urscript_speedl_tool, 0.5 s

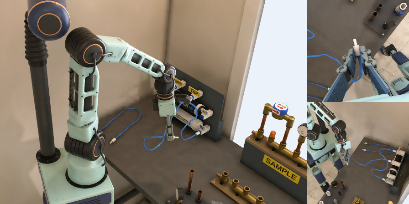R 125 974 1206, 17 99 0, 4 -1 -100, 12. Base. Camera 1226, 4 56 82, 100 -6 0

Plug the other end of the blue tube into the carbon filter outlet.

speedl(in_tool([0.005, -0.017, 0.001, 0.01, -0.01, -0.13]), a=5)
rq_move(254)
set_base([0.000, 0.000, 0.000])
